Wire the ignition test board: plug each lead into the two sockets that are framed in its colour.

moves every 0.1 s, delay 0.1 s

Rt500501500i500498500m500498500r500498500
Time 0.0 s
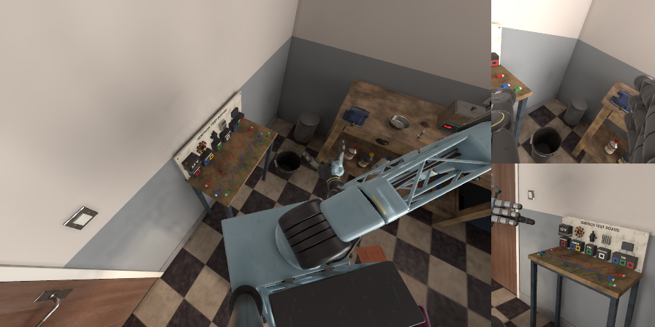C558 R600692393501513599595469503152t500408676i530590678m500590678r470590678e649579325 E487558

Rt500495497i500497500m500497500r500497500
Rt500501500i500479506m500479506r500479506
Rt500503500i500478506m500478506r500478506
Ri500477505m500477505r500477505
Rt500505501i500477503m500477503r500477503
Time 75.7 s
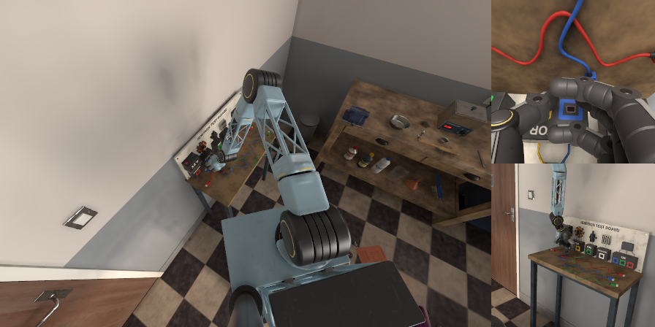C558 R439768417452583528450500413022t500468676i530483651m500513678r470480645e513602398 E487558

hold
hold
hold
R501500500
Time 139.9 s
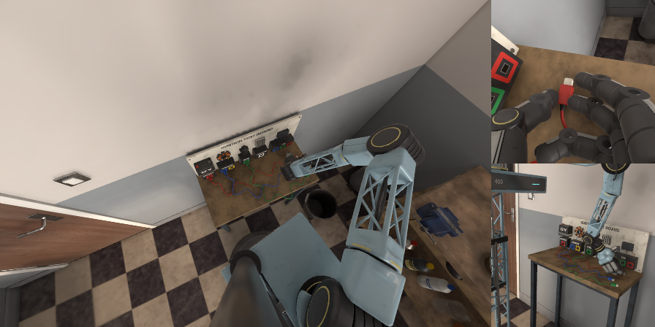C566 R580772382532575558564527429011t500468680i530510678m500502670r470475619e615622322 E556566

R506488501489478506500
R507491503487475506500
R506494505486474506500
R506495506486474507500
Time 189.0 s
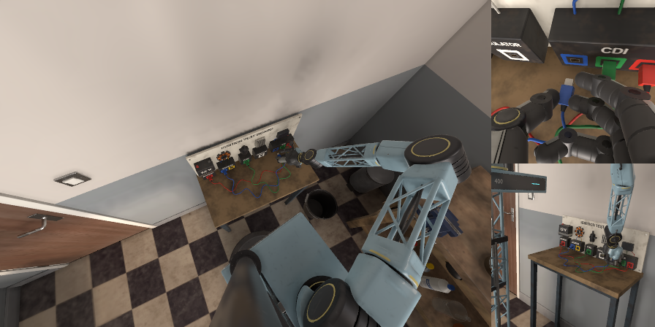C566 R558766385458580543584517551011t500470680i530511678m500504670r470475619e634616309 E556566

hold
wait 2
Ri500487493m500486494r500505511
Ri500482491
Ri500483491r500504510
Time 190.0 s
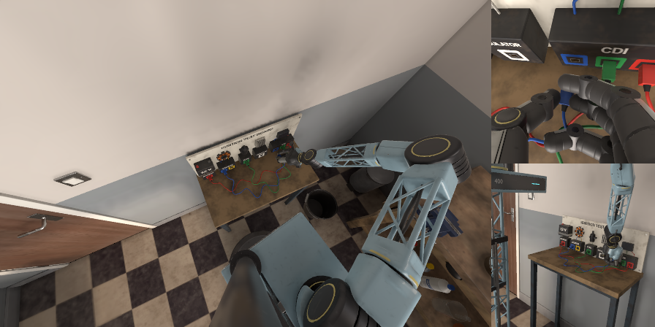C566 R558766385458580543584517551011t500471680i530490665m500505671r470479635e634616309 E556566

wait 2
Ri500497494r500501506
Ri500497494r500501506
Ri500497494r500501506
Ri500497494r500501504
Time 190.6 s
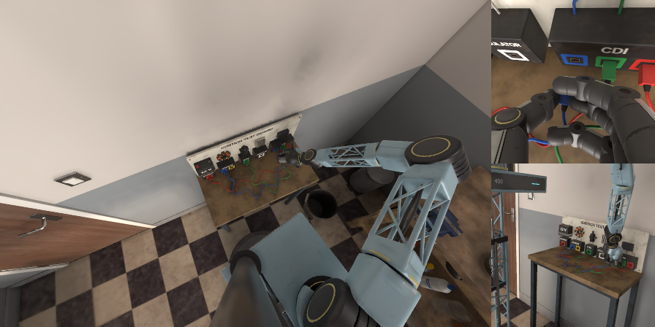C566 R558766385458580543584517551010t500470680i530485656m500504671r470481644e634616309 E556566

Ri500498494
Ri500498494
hold
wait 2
R499500502500501500500
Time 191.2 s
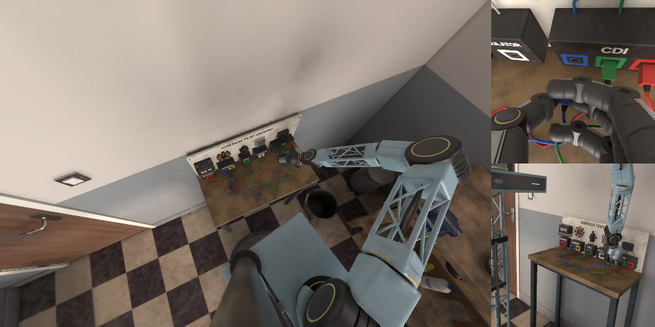C566 R558766385458580543584517551010t500470680i530481648m500504671r470482647e634616309 E556566

R498500504
R497500508499502500500
R496500510499503500500
R496499511499503500500
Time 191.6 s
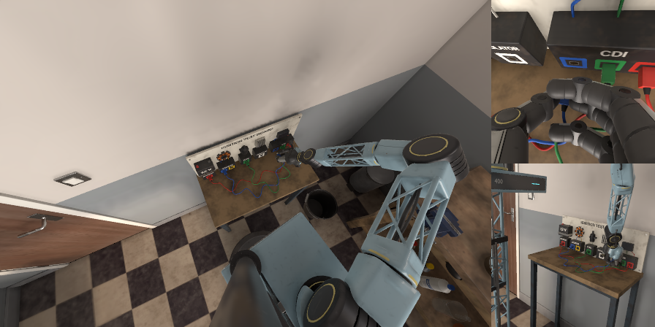C566 R557766387459580543585517549011t500470680i530481647m500504671r470482647e632616310 E556566

R496500509500503500500
R498500507
R498500503
R499499502
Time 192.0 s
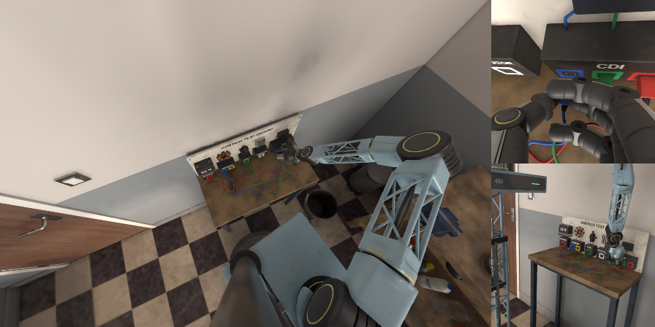C566 R555767391460580545587518546011t500470680i530481647m500504671r470482647e629616313 E556566

hold
R500500500
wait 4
R499500500
R498500501500499500500
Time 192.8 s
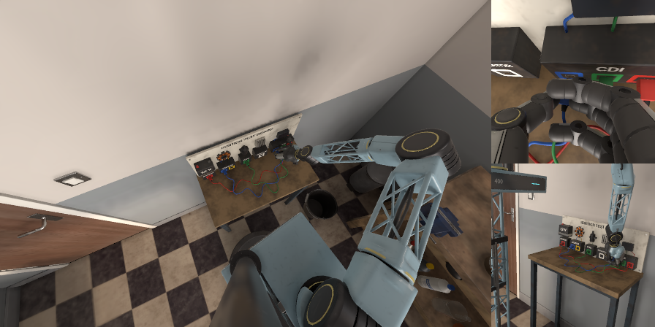C566 R555766392460580545587518546011t500470680i530481647m500504671r470482647e628616313 E556566

R498500502
R499500503
R499500503
R499499503
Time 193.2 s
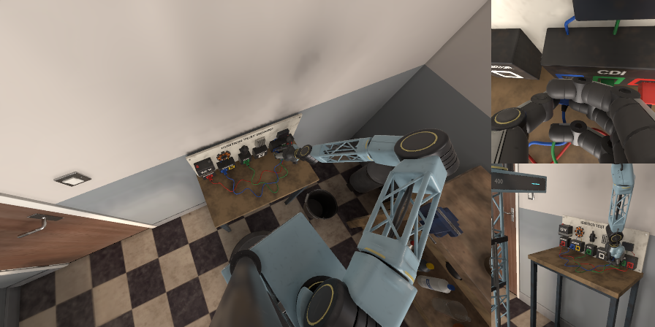C566 R554767392460580544587518547011t500470680i530481647m500504671r470482647e628616314 E556566

R499499503
R499500503
R498500503
R498500503
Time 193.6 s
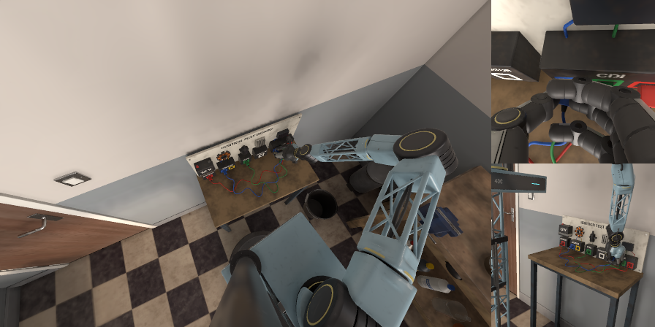C566 R554767393460580544587518547010t500470680i530481647m500504670r470482648e627616314 E556566

R497500504i500499498
R497500505
R497500505
R500500500500500500500
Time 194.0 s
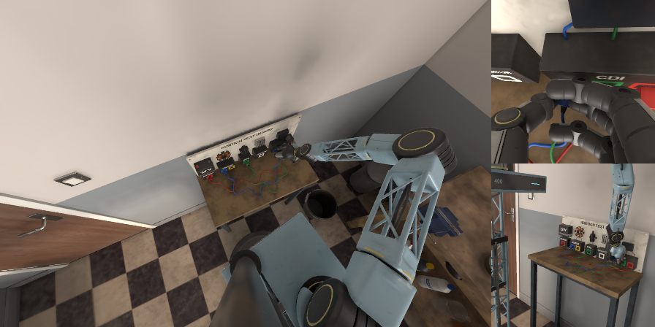C566 R554766394460580544587517546010t500470680i530480646m500504670r470482648e626616315 E556566

R500501499
hold
hold
hold
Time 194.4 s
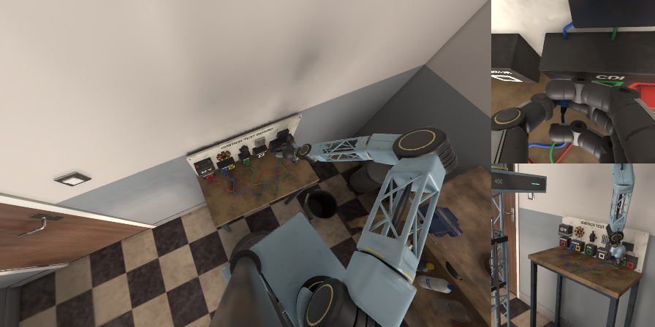C566 R554766394460580545587517546010t500470680i530480646m500504670r470482647e626616315 E556566

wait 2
R499501501
R498501502
R498501503
R497501505
R496501506
R500500500
R500501499
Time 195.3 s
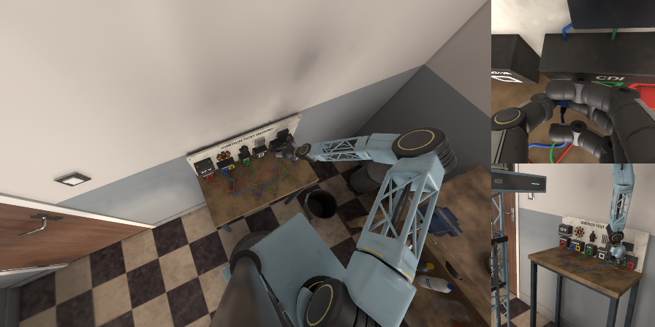C565 R554766394460580544587517546010t500470680i530480646m500504670r470482647e626616315 E556566

hold
hold
hold
hold
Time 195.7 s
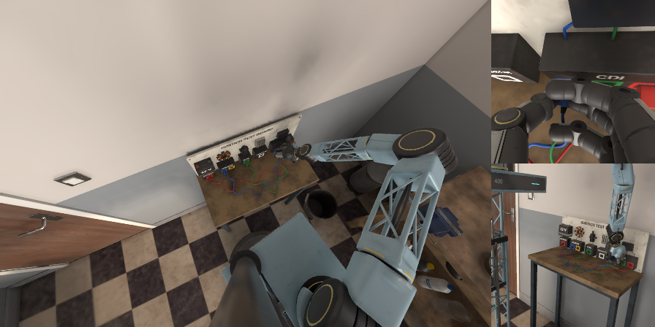C566 R554766394460580545587517546010t500470680i530480646m500504670r470482647e626616315 E556566

Rt500502499m500502503
Rt500482498m500509506
Rt500482497m500511506
Rt500483497m500514506
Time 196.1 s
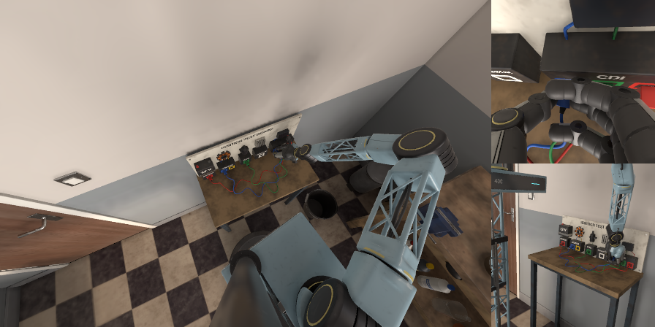C566 R554766394460580545587517546019t500464680i530480646m500506673r470482648e627616315 E556566

Rt500493499m500515506
Rt500503501m500516506
Rt500506502m500515505
Rt500506502
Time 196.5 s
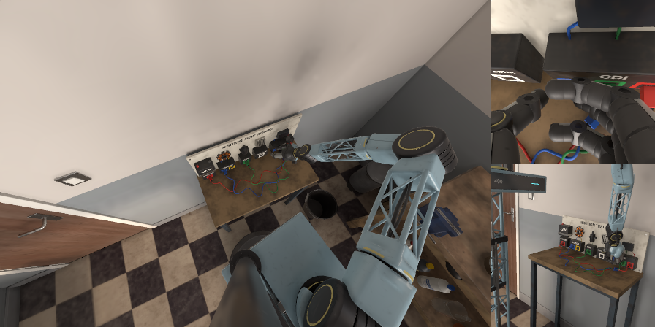C566 R553766393460580545587517546033t500454678i530480646m500511676r470482648e626615315 E556566

Rt500504501m500512503
Rm500511501
Rm500509500
Rm500508500
Rm500508501
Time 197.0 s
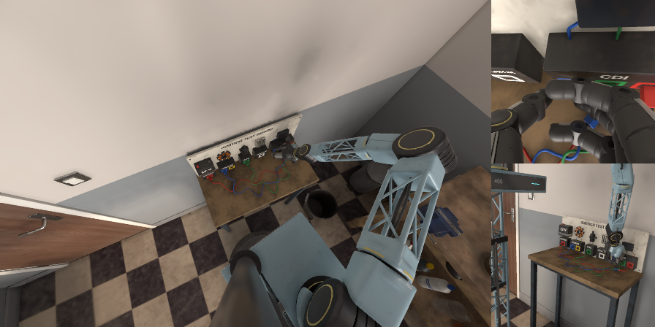C566 R553766393461580545587517546027t500459680i530480646m500510673r470482648e626615315 E556566

R503501499m500508503
R503501496502500499500m500508505
R502502491504501496500m500505504
R501502488507503493500m500500503
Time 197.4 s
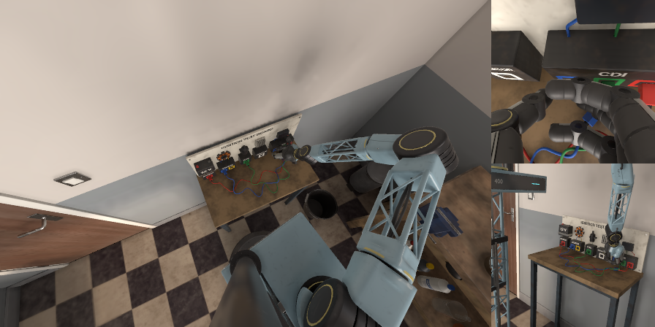C566 R554766392462580546587515546033t500459680i530480646m500515676r470482648e626615314 E556566

R499502489507503491500t500504499m500494500
R500502491507503492500t500506498m500493500
R500501495504502495500t500508497
hold
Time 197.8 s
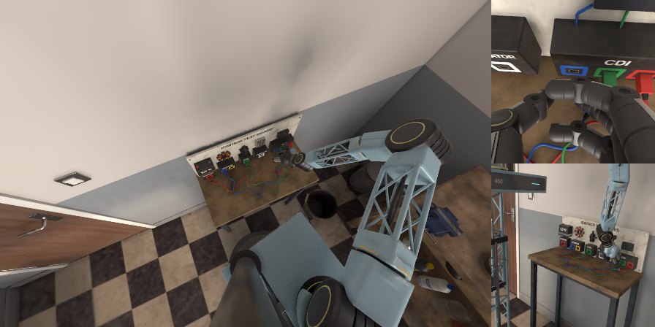C566 R555767388472579555590502543024t500463678i530480646m500511677r470482648e620611319 E556566

R501499500t500505498
R500500500500500499500
hold
hold
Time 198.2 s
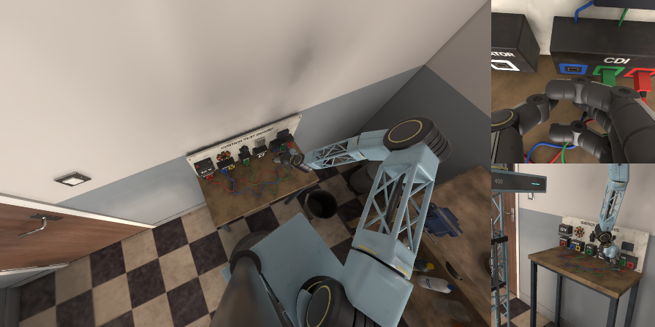C566 R554767388473579556590500543017t500468676i530480646m500509677r470482648e618611320 E556566

R502498497500501501500
R504495494500502502500
R508493489499503504500
R512491485499505506500
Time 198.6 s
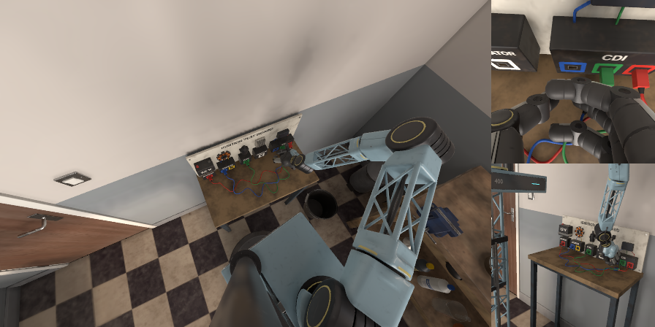C566 R555766387473578556591502541017t500468676i530480646m500509677r470482648e619610319 E556566

R520492482498508509500
R525494483498511512500
R527498487497512514500
R525500491498511513500
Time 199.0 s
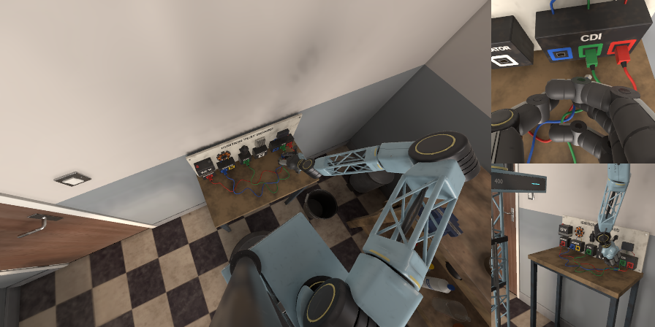C566 R563763380470576557594515529017t500469676i530480646m500509677r470482648e634612309 E556566

R519501495499508510500
R512501496499505507500
hold
R502500500
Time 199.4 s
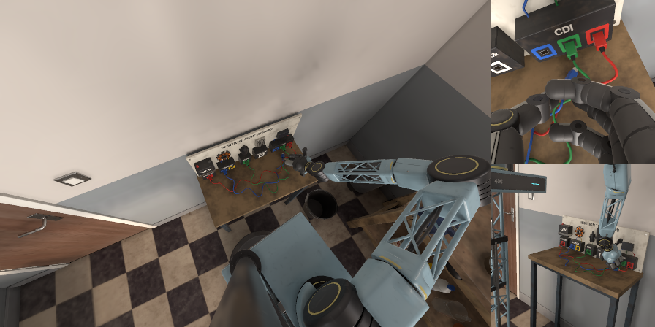C566 R570763378466574559594528519017t500469676i530480646m500509677r470482648e648620295 E556566

hold
hold
Rt500487500i500507509m500491494r500496492
Rt500477500i500513512r500492489
Ri500513512m500491494r500493489
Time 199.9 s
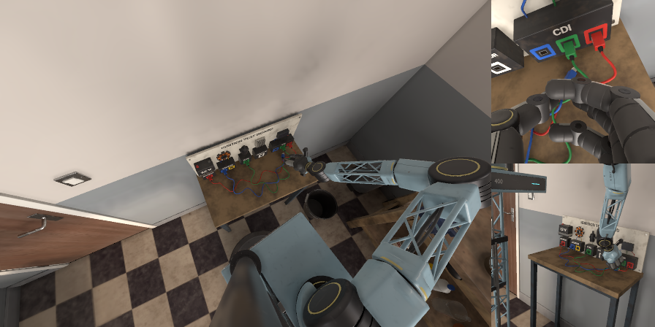C566 R570763378466574559594528519017t500467676i530481647m500507676r470481646e648621294 E556566

Ri500510509m500493494r500495490
Ri500506507r500498492
Ri500505506r500499493
Ri500504505m500499499r500500493
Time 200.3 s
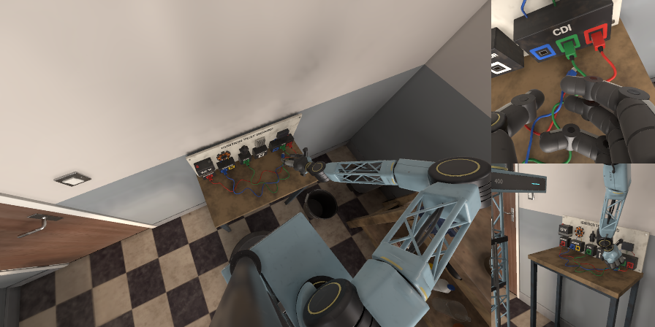C566 R571764378466574559594528519026t500447676i530495661m500497668r470474633e649621294 E556566

Ri500504506r500500494
Ri500504505r500500494
Ri500504505r500501494
Ri500505505r500501494
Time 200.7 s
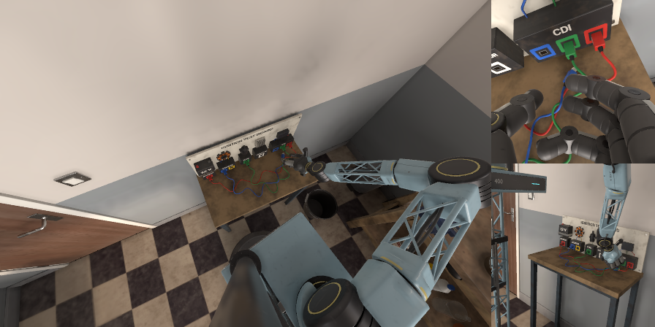C566 R571764378466574559594528519027t500446676i530500668m500496667r470474625e649621294 E556566

Ri500505505
Ri500505505
R498502502499502497500i500505505
R497503506497504494500i500505504
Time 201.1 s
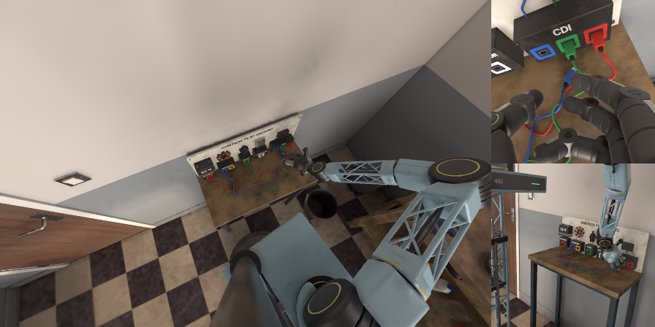C566 R571764378466574559594528519027t500446676i530505674m500496667r470475619e649620294 E556566

R494504511495506491500
R494505514494507488500e445471549
R494506515494508486500e441474547
R495508515493509486500e438481544
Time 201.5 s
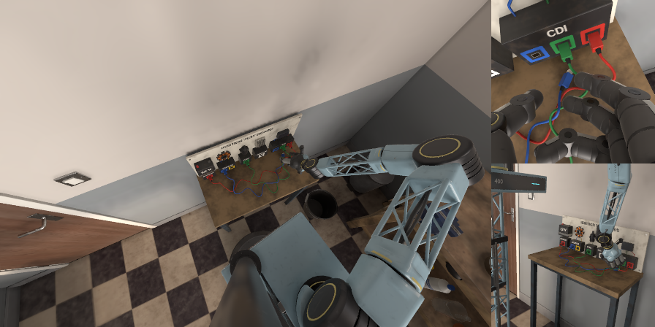C566 R569765382478580557598519511027t500446676i530510678m500496667r470475619e634612308 E556566

R495510515494508487500e441486538
R497512512496505491500
R500513508498503495500
R502512506
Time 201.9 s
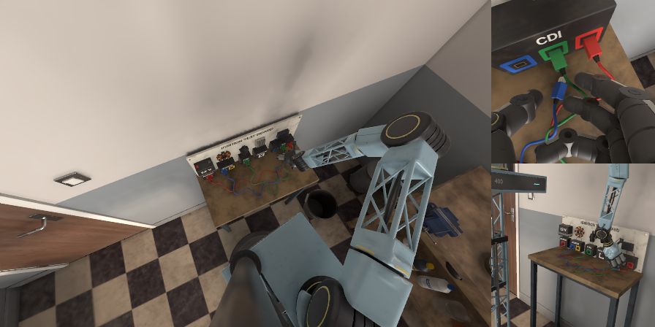C566 R568769388497585552600503501027t500446676i530510678m500496667r470475619e614607322 E556566

R501512504
R500511503
R500509502
R501506501
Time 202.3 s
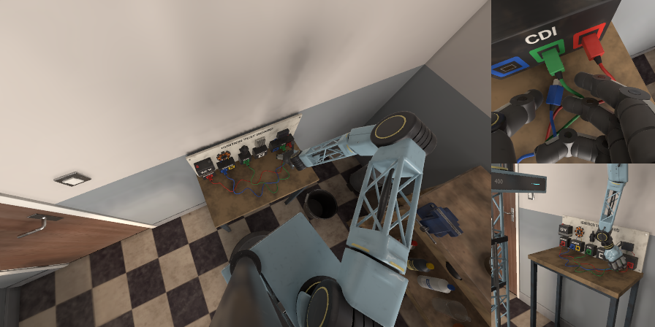C566 R568774390499586551600502499026t500446676i530510678m500495667r470475619e610611324 E556566

R501504500
hold
Rt500499500
hold
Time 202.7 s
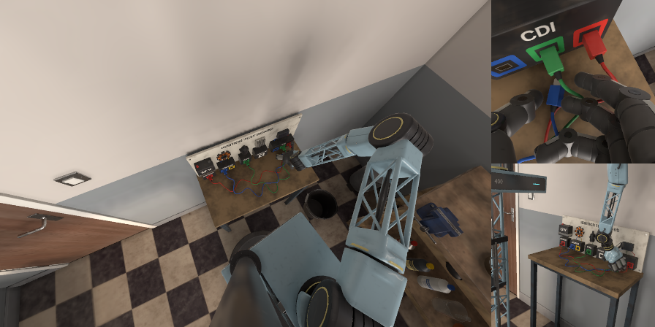C566 R568776390499586551600502499025t500446676i530510678m500494666r470475619e610613325 E556566

Rt500498499
Rt500515500
Rt500520499
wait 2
Rm500501501
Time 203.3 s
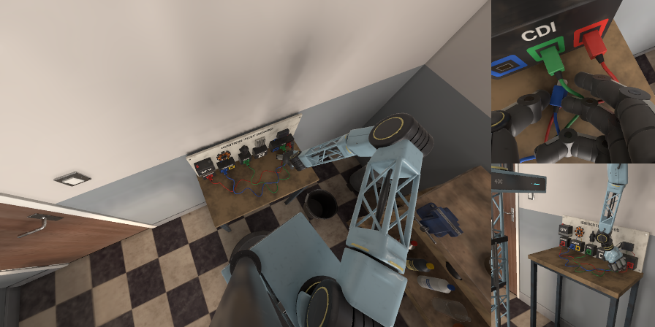C566 R568776390499586551600502499014t500458676i530510678m500496667r470475619e611613325 E556566

hold
hold
Rm500499500
Rm500498499
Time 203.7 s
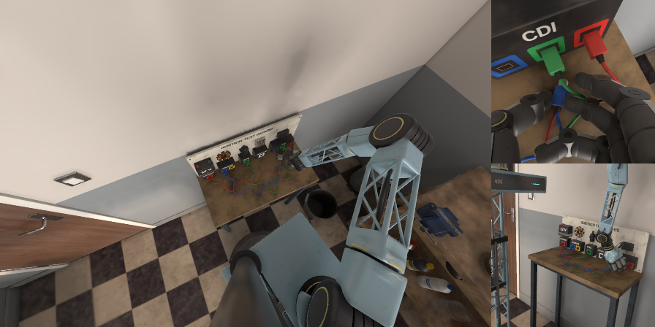C566 R568776390499586551600502499013t500460676i530510678m500497668r470475619e611613324 E556566

Rm500497499
Rm500497498
Rm500496498
Rm500496497
Rt500517500m500495497
Rt500519501
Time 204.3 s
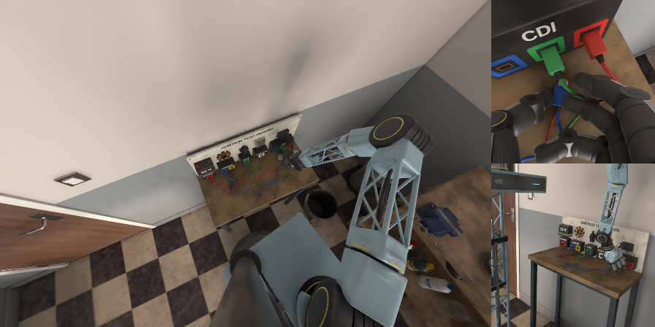C566 R568776390499586551600502499013t500460676i530510678m500496667r470475619e611613324 E556566

hold
Rt500517499m500492495
R503503500499500499500m500488492
Rm500485490
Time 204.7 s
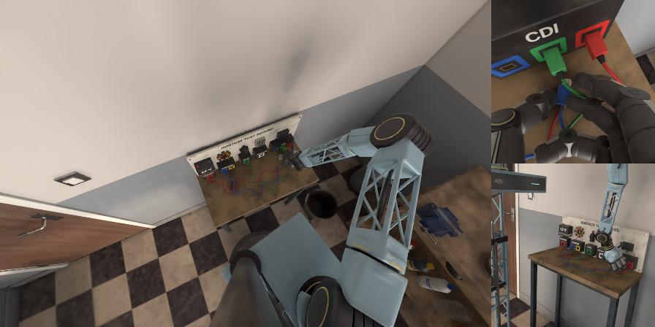C566 R568775390498586551600503499012t500465679i530510678m500500669r470475619e611613324 E556566

Rm500484489
R502504500m500484489
hold
hold
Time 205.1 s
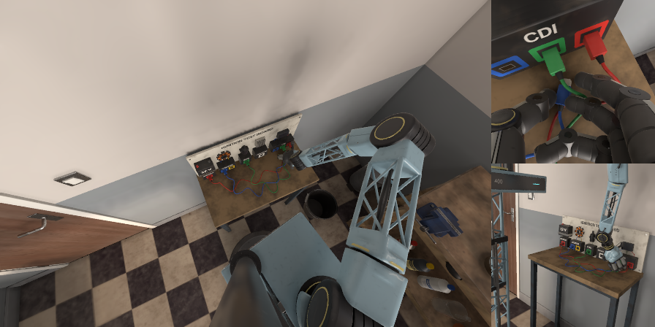C566 R568775390498586551600503500011t500465679i530510678m500499668r470475619e611612325 E556566

R501502499
R501500498
R500495495500500499500
R499490492500499500500
R498486488501497501500
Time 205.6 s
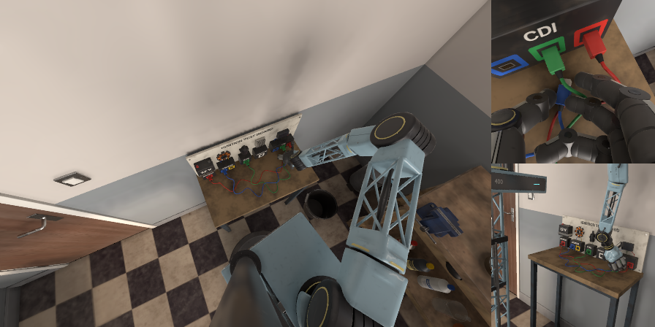C566 R568775389498586551600502499011t500465679i530510678m500499668r470475619e611611324 E556566

R496486485501494502500
R492487484501489504500
R489487486501485507500
R488489491502483509500
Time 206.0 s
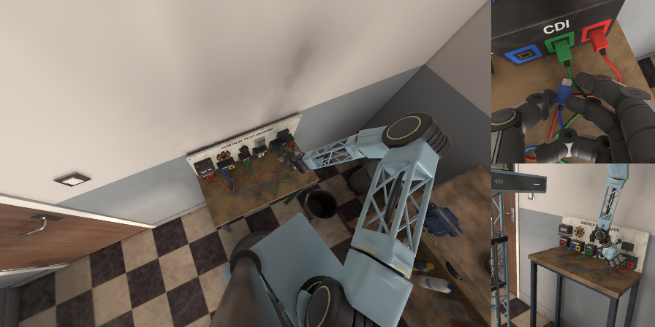C566 R566769384492585551600505508011t500465679i530512678m500499668r470475619e617608320 E556566

R488492498502481509500m500497499
R488496505502480509500m500494498
R489498510502481509500m500491496
R493499510502486507500m500485492
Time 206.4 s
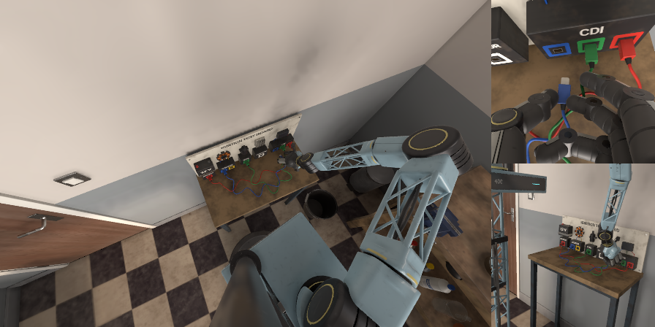C566 R561766383470582548593515532010t500469679i530518680m500502670r470475619e631612311 E556566

R495500507502490505500m500483490
R494500505
R498501502
hold
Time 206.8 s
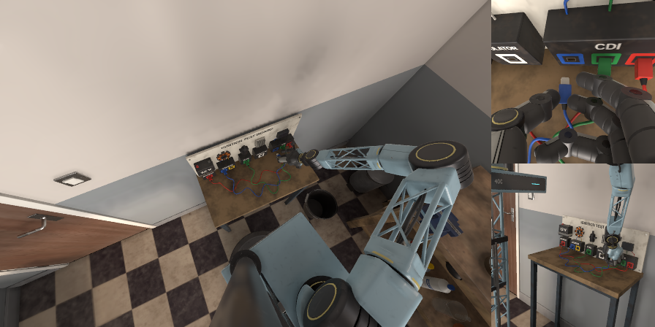C566 R558766385458579544586521546009t500470679i530512678m500502671r470475619e638619306 E556566

hold
hold
hold
hold
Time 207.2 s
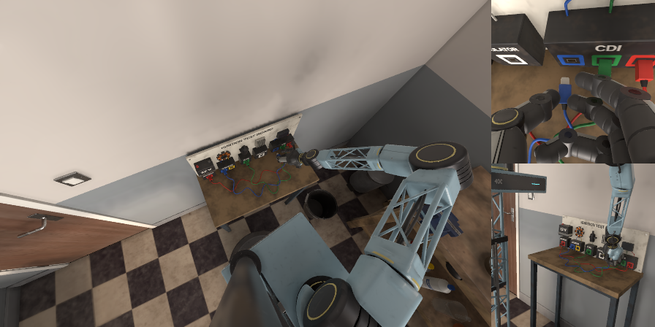C566 R558766385457579545586521546009t500470679i530511678m500502671r470475619e638619305 E556566

hold
R501500500
hold
hold
hold
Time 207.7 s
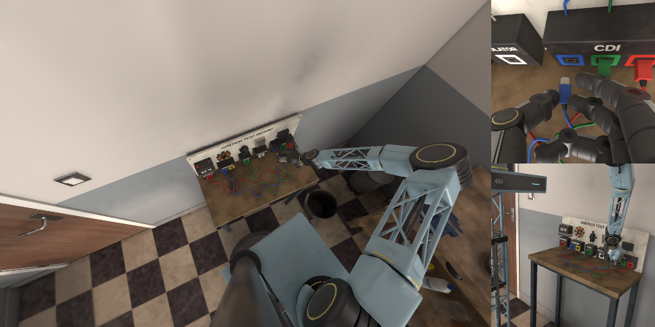C566 R559766386457579545586521546009t500470679i530511678m500502671r470475619e638620305 E556566

R499501498500502498500
R498502497500504496500
R495503496501507492500
R494504495501510489500
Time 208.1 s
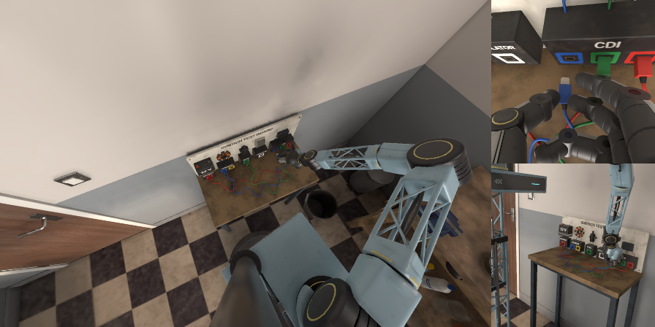C566 R558767385462580546589518543009t500470679i530511678m500502671r470475619e636618307 E556566

R493506493502512486500
R493507493502513485500
R492508492502513486500
R492509494502512486500
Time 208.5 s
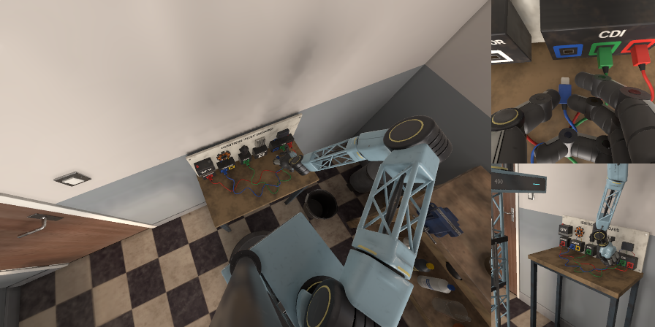C566 R556769383484583553596500528009t500470679i530511678m500502671r470475619e618610320 E556566

R492510494501510488500
R494510496501508491500
R497507497
R500505498500502498500
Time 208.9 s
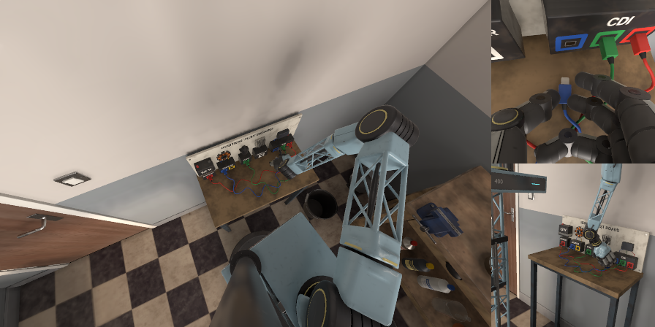C566 R554773381503583556598486516009t500470679i530511678m500502671r470475619e600610329 E556566

hold
hold
hold
hold
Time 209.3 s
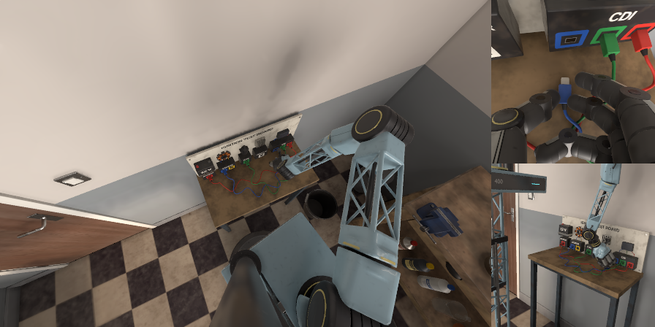C566 R554774381504583556598485515009t500470679i530511678m500502671r470475619e598611330 E556566

hold
R499502500
R499503500500500499500
R500500500500500500500m500493495
Rm500489492
